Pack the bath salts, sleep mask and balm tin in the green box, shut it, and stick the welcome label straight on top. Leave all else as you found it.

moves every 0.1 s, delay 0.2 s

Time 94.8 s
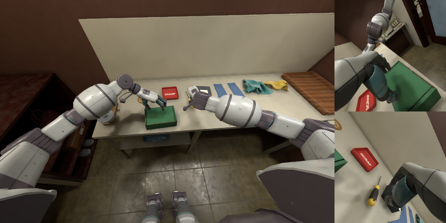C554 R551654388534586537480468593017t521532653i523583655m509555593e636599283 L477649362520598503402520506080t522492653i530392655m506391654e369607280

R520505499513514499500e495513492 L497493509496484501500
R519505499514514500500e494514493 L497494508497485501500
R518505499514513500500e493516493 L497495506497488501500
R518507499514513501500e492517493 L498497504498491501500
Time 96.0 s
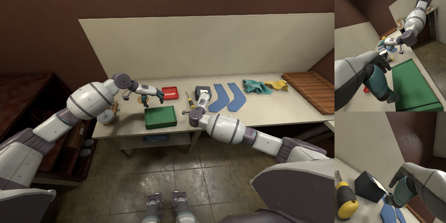C554 R574661391554561558524423559017t521532653i523583655m509555593e626618275 L475645367516599501405515472080t522492653i530392655m506391654e366605279

hold
R500500499
hold
hold
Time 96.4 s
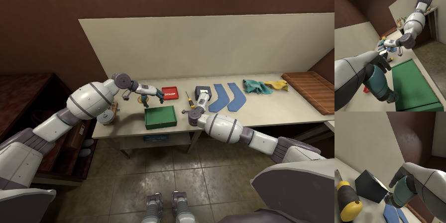C554 R574662392554561558525423559017t521532653i523583655m509555593e625618275 L475645367516599501405515472080t522492653i530392655m506391654e366605279

hold
Re501497502
R499500500
hold
hold
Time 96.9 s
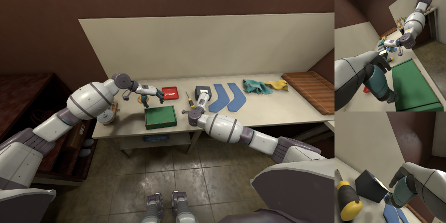C554 R574662392554561558525423559017t521532653i523583655m509555593e625618276 L475645367516599501405515472080t522492653i530392655m506391654e366605279

hold
R501500509
R502501517
R502502519
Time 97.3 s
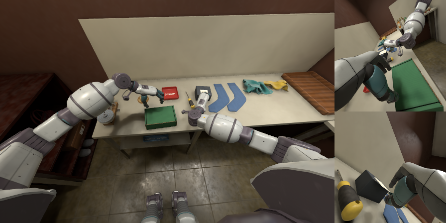C554 R574662393554561558525423559017t521532653i523583655m509555593e625618276 L475645367516599501405515472080t522492653i530392655m506391654e366605279

R501502516
R500501509
hold
hold
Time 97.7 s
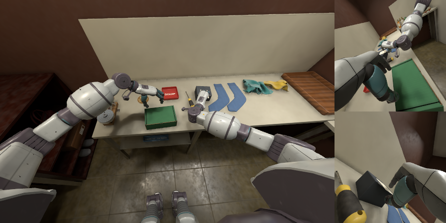C554 R575663400554561557525423559017t521532653i523583655m509555593e622619279 L475645367516599500405515472080t522492653i530392655m506391654e366605279

Rt500503500i500498500
Rt500506500i500495500
Ri500495500
Rt500505500i500495500
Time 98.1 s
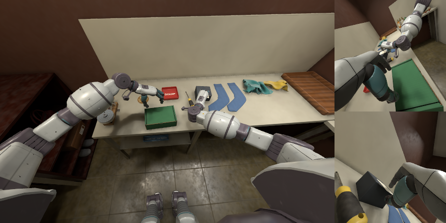C554 R574663400554561558525423559015t521533653i523583655m509555593e622619279 L475645367516599501405515472080t522492653i530392655m506391654e366605279

Rt500504500i500495500
Rt500504500i501495500
Rt500504500i501494500
Rt500505500i501494500
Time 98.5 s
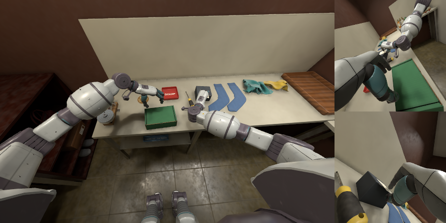C554 R574663400554561558525423559004t521540653i524575655m509555593e622619279 L475645367516599501405515472080t522492653i530392655m506391654e366605279

Rt500505500i501495500
Rt500505500i500499500
Rt500505500
Rt500506499
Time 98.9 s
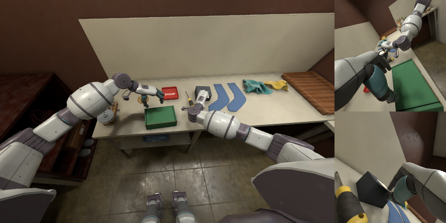C554 R574663400554561558525423559000t521544654i524572656m509555593e622619279 L475645367516599501405515472080t522492653i530392655m506391654e366605279

Rt500506499
Rt501505498i501492497m500500499
Rt502507497i502488496m500499496
Rt501507497i502488496
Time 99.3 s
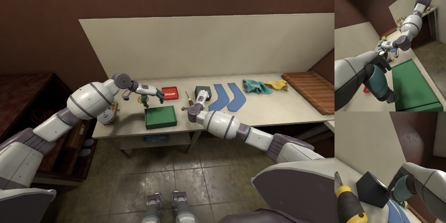C554 R574663400554561558525423559000t521550653i524572655m509555593e622619279 L475645367516599501405515472080t522492653i530392655m506391654e366605279

R500501500t501507498i502488497m500500496
Rt501507498i502487496m500500496
Rt501508498i502487496m500500496
Rt501509497i502486495m500500496
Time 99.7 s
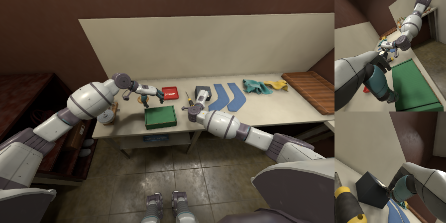C554 R574663400554561558525423558000t521552652i524570655m509554588e622618279 L475645367516599500405515472080t522492653i530392655m506391654e366605279

Rm500500496
R500501499m500500496
R500493494m500500496
R499484489m500501497e510492498
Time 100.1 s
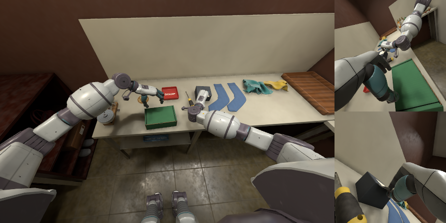C554 R574663400554561558525423558000t521552652i524570655m509554583e622618279 L475645367516599500405515472080t522492653i530392655m506391654e366605279

R498476485m500501498e513490497
R499474486t501509497e512490497
R499477486500500500500
R497479487501500500500
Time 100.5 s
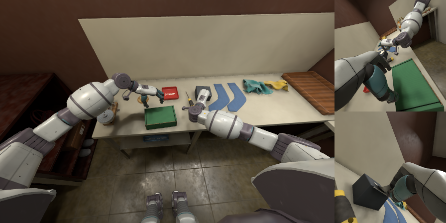C554 R574655396554561558525423559000t522552652i525568654m509555579e627615278 L475645367516599501405515472080t522492653i530392655m506391654e366605279

R490483484502499500500
R483486478503497500500
R474487471504496500500e500504495
R466486465505497500500e495508497
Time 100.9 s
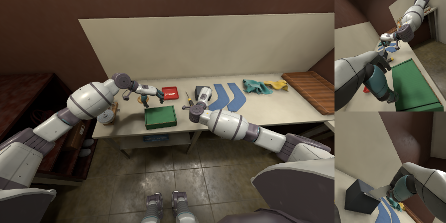C554 R571647389553560560524422557000t522552652i525568654m509555579e630614275 L475645367516599500405515472080t522492653i530392655m506391654e366605279

R461486464505497500500e489512498 L500500500
R460486466504497500500e485516497
R461489469503498500500e479528488
R462492472503498500500e472537478
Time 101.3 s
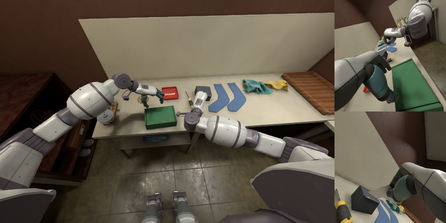C554 R556640375549556567521418553000t522552652i525568654m509555579e626618274 L475645367516599501405515472080t522492653i530392655m506391654e366605279

R461495475503498500500e467540474
R459497478504498500500e465535479
R456503480504498500500e461534480
R454505482504497500500e459532481
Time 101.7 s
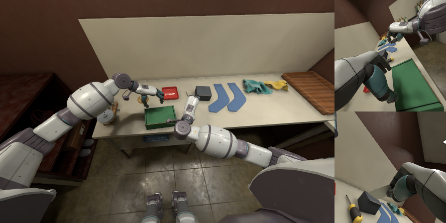C554 R539637363546554570520416551000t522552652i525568654m509555579e613634265 L475645367516599501405515472080t522492653i530392655m506391654e366605279

R451508483503497500500e460526489
R450511484504497500500e460520498
R448512486504497500500e459518498
R448514487504497500500e454521485
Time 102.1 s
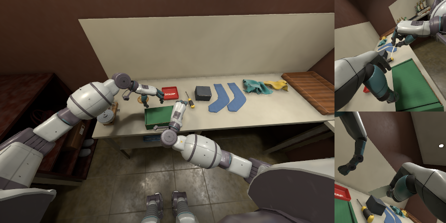C554 R518639355544550575518414547000t522552652i525568654m509555579e595645260 L475645367516599500405515472080t522492653i530392655m506391654e366605279

R449513488504497500500e454519484
R452513488503497500500e461513492
R463510490503498500500e471507499
R475507494502498500500
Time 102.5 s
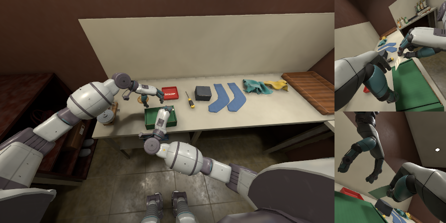C554 R493645349541545580516411542000t522552652i525568654m509555579e576653256 L475645367516599501405515472080t522492653i530392655m506391654e366605279

R488503498
R497501499
R500500500
hold
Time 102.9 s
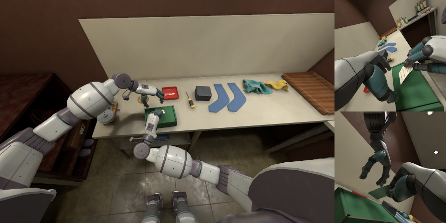C554 R486647348539543581515410541000t522552652i525568654m509555579e571654255 L475645367516599500405515472080t522492653i530392655m506391654e366605279

R500501501 L501501500
R501503504498499498500 L509504501500499500500
R501507508496499496500 L519507502
R500510510494498494500 L530509504500499500500
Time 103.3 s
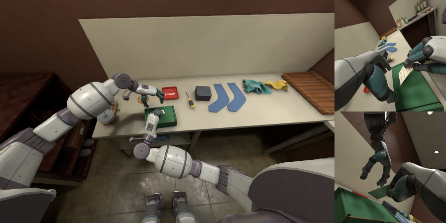C554 R486647348539544581515410541000t522552652i525568654m509555579e571654256 L476645367516599501405515471080t522492653i530392655m506391654e367605280

R499512510493498493500 L536509505500498500500
R499512507495498495500 L534509505
R499511504496499497500 L527507503
R499511501 L516509500e509504505
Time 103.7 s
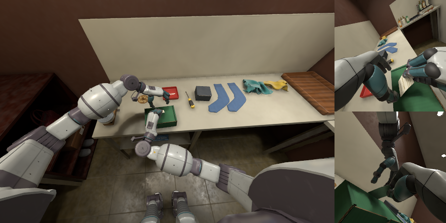C554 R486652352542547578506413549000t522552652i525568654m509555579e571653257 L488649369516599500406515469080t522492653i530392655m506391654e376610285

R499510500 L507512499
R499507499500499500500 L501514499
R500502500 L500513499
L500512500500499500500
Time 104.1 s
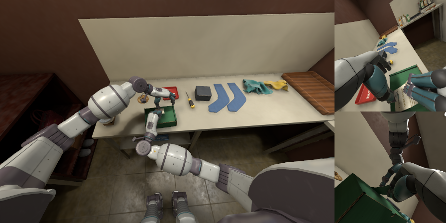C554 R486656352542548577504414551000t522552652i525568654m509555579e571654257 L495655369516599501406515469080t522492653i530392655m506391654e379612286

L500510500
L500509500
L500508500
L500508499
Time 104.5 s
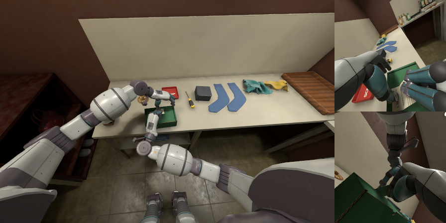C554 R486656353541548577504414551000t522552652i525568654m509555579e571654257 L495658369515599501406515468080t522492653i530392655m506391654e380613285

hold
hold
hold
Lt500501500
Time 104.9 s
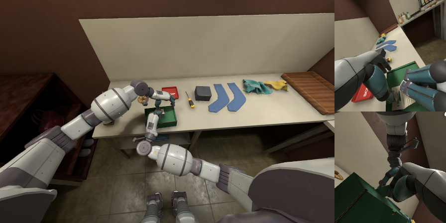C554 R486656353541548577504414551000t522552652i525567654m509555579e572654257 L495659369514599500406513468080t521492653i530392655m506391654e380613286

hold
hold
R499498502 Lt501502500
hold
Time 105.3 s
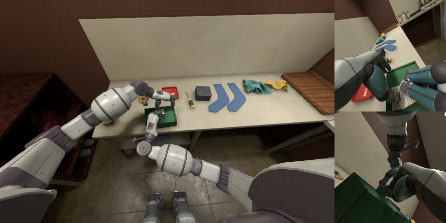C554 R486656353541548577504414551000t522552652i525567654m509555579e572654257 L495659369513599500406513468079t521491653i530392655m506391654e380613286

Rt500510496i502489496m500501499
hold
Lt501502501
R500499501t500505498i501494498 L499506500
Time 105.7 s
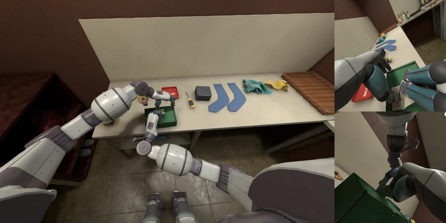C554 R486656353541548577504414551000t521552652i525567654m509556579e571654257 L495659369513599500406513468080t521492653i530392655m506391654e380613286

Rt500500501i499500500m500499501 L499505500
R500498501t500499500i500501500
R500498501t500499500
R500498500i500501500 Lt500503500
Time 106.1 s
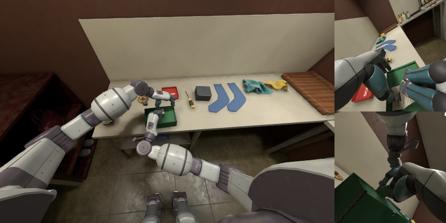C554 R486655353541548577504414551000t522550653i525568655m509555579e571654257 L495659369514599500406513468079t522491654i530392655m506391654e380613286

R500499499t500499500i500502500
R501500498t499496500i499505500
R501500498t499493500m500499506
R500500498t499492500i499504500m500499505 Lt500503499
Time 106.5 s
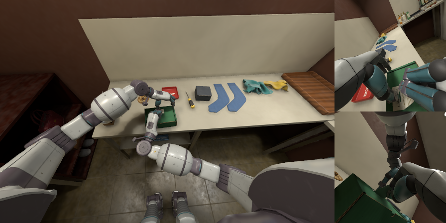C554 R486655352541548577504414551000t522547653i524571654m509555580e572654257 L495659369514599501406513468080t522492654i530392655m506391654e380613286

Rt499493500m500497507
Rm500500508
Rt499498500 Lt500503500
R500500499
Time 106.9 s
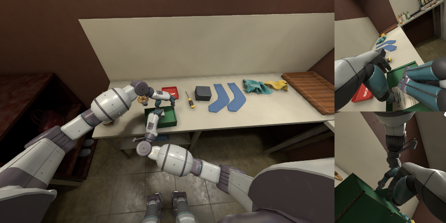C554 R486655352541548577504414551005t521539653i524574655m509553587e572654256 L495659369514599501406514468080t522492653i530392655m506391654e380613286

Ri500501500m500501502
Rt499502500
Rm500500501
Rt499503500
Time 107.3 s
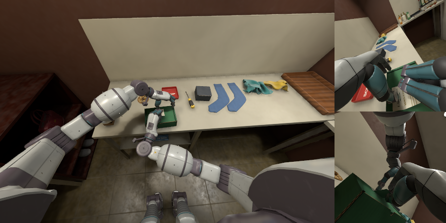C554 R486655352541548577504414551007t522538653i524575655m509555592e572654256 L495659369514599501406514468080t522492653i530392655m506391654e380613286

Rt499503499 Lt499503500
R500500499
Rt499503499
Lt499503501
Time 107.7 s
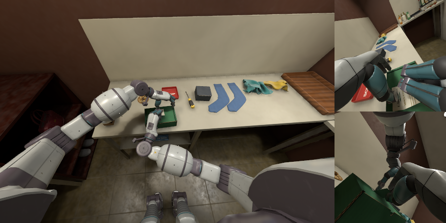C554 R486655352541548577504414551005t522540653i524575655m509554592e572654256 L495659369514599501406514468080t522492653i530392655m506391654e380613286

hold
Rt498503500
hold
L499506500
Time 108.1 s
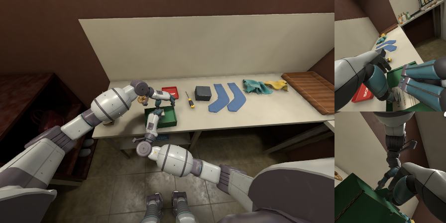C554 R486655352541548577504414551003t522541653i524575655m509554592e572654256 L495659369514599501406514468080t521492654i530392655m506391654e380613286

Rt499500500
Lt499504499
Rt501498500
hold
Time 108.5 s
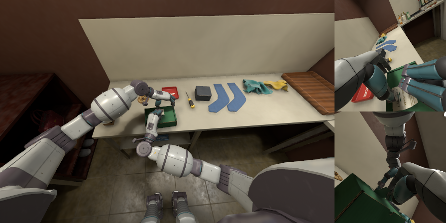C554 R486655351541548577504414551002t520543653i524575655m509554592e572654256 L495659369514599501406514468080t521492654i530392655m506391654e380613286

R500500500
R500501499e501499503
R500501499
hold
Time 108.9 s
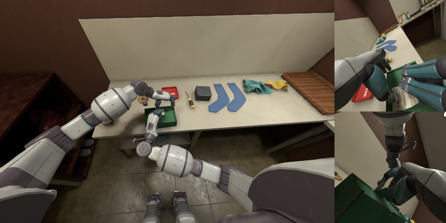C554 R486655351541548578504414551003t521541653i524575655m509554592e572654256 L495659369514599501406514468080t521492653i530392655m506391654e380613286

hold
hold
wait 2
R500502500
Lt499503500
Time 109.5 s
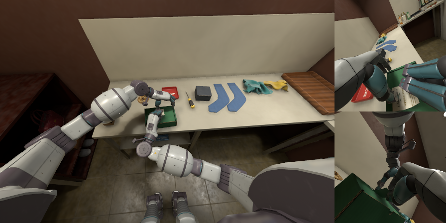C554 R486655351541548577504414551003t521541653i524575655m509554592e572653257 L495659369514599501406514468081t521493653i530392655m506391654e380613286

hold
hold
R501499492 L499506500
R504497482t500497500i499503500
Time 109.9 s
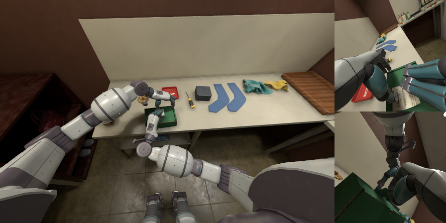C554 R486655351541548577504414551003t521541653i524575655m509554592e572653257 L495659369514599501406514468080t521492653i530392655m506391654e380613286

R508496477t500494500i499506500
R513493478t500491500i499509500
R524489480t501489500i499511500e526496489 L499501499t500503500
R535484484t501499500i500501500e536492491 L500496495
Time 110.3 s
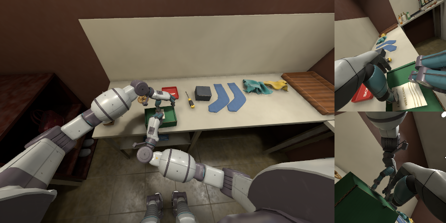C554 R489653342541548578504414551011t521536653i523580654m509554592e577654251 L495659369514599501406514468080t521492653i530392655m506391654e380613286

R543479492t500499500i499501500e542488494 L502495485
R547476499t500497500i500502500e544484497 L504498475t500499500
R548475507t500492500i499508500e544481501 L503506479t500498500
R546475512t500489500i499510500e542479503 L502511490
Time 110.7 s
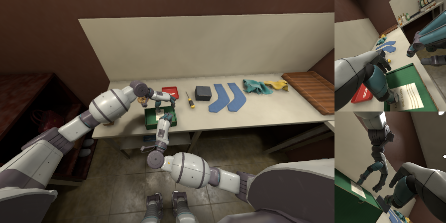C554 R507644337541548578504414551018t522532653i523585655m509554592e595649248 L495657363515599501406515468083t521495653i530392655m506391654e377613282

R544476514t500488500i499511500e540478504 L500509498
R541478514t500488500i499511500e537478503 Lt501498500
R533483511t500488500i500511500e529482502
R522488507t500489500i500511500e519487502
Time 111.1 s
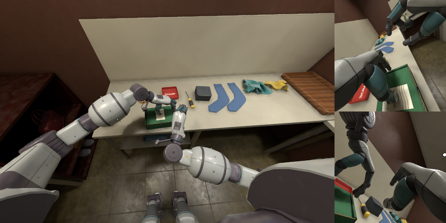C554 R528633343541548577504414551040t521517653i521599655m509554592e613639249 L496659361514599501406514468081t521493653i530392655m506391654e377614281

R511494504t500493500i500507500 L500500499
L501494496
L502493487
L503497480
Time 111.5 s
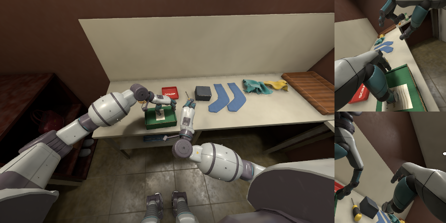C554 R532631344541548577504414551053t521508653i521608655m509554592e618635249 L496658359515599501406514468080t521492653i530392655m506391654e377614281

L503506482
L502511491
L500509498
hold
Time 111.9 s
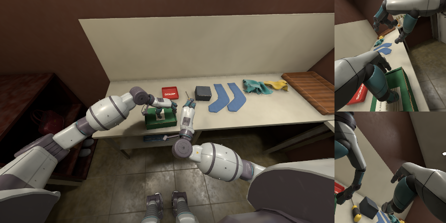C554 R532630345541548578504414551053t521508653i521608655m509554592e618636250 L497659353515599501406515468080t522492653i530392655m506391654e375616278

hold
L500503500t500501500
L500498500
L500491501
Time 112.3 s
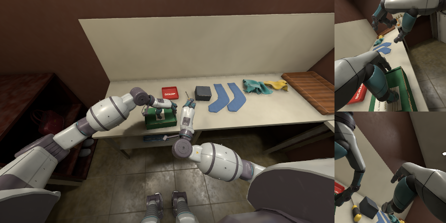C554 R532631344542548577504414551053t521508653i521608655m509554592e618636249 L497659353514599501406514468080t521492653i530392655m506391654e375615278

L499481501
L497474501
L488476500
L477480500
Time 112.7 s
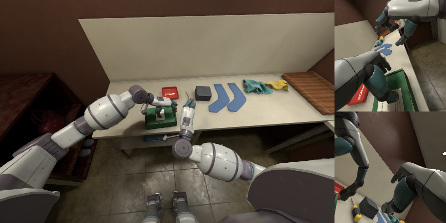C554 R532630344541548578504414551053t521508653i521608655m509554592e618636249 L496652353515599501406515468080t521492653i530392655m506391654e373613279

L464482501
L454481502
L449480502e468475482
L449480501e469474481
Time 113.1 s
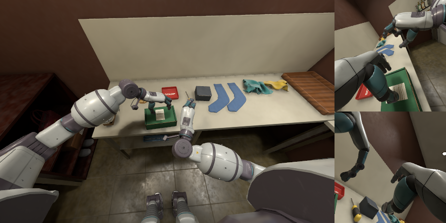C554 R532630344541548578504414551053t521508653i521608655m509554592e618636249 L482643354516599501406515468080t521492653i530392655m506391654e363606274

L450481502
L454484501
R500500500 L464486502
L475490501
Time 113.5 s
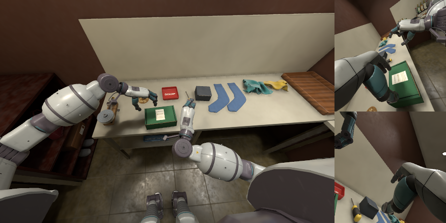C554 R532631345541548577504414551053t521508653i521608655m509554592e618636250 L461635355516599501406516468080t521492653i530392655m506391654e351596266

L488495501
hold
hold
L500501500
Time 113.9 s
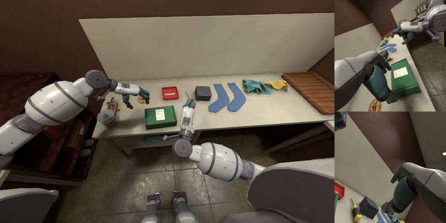C554 R532631344541548577504414551053t521508653i521608655m509554592e618636250 L454632355516599501406515468080t521492653i530392655m506391654e348593263

hold
hold
hold
hold
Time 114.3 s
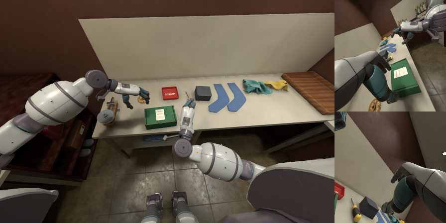C554 R532630345542548577504414551053t521508653i521608655m509554592e618636250 L454632355516599501406515468080t521492653i530392655m506391654e348593263

hold
hold
hold
hold
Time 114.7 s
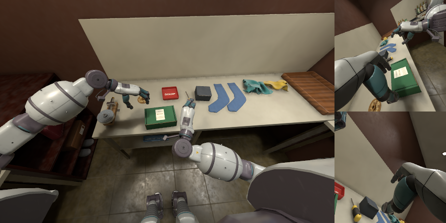C554 R532631344541548577504414551053t521508653i521608655m509554592e618636250 L454632355516599501406515468080t521492653i530392655m506391654e348593263

hold
hold
